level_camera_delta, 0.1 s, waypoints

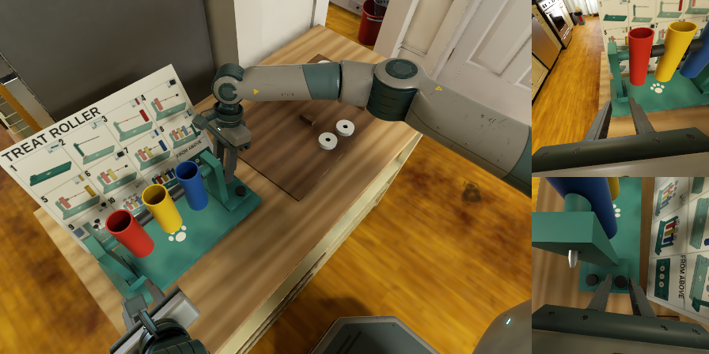R -113 703 463, -14 95 -26, -65 11 76, 38. L -244 635 133, -53 67 51, 69 0 72, 40. Base. Camera 1623, 0 84 54, 100 0 0

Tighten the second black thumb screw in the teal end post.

R500499500508448514500 L500500500500501501500 B500500500
